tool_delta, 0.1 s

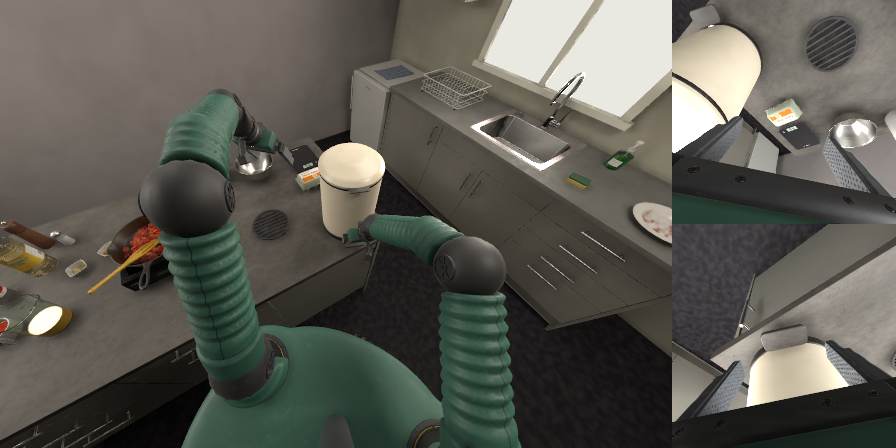R 92 756 467, -7 91 41, -99 0 -17, 110. L -206 475 606, 14 87 47, -96 0 27, 110. Base. Head 23 54. Camera 1807, 0 82 58, 100 0 0

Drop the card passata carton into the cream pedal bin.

R500500500500500500500 L501499498
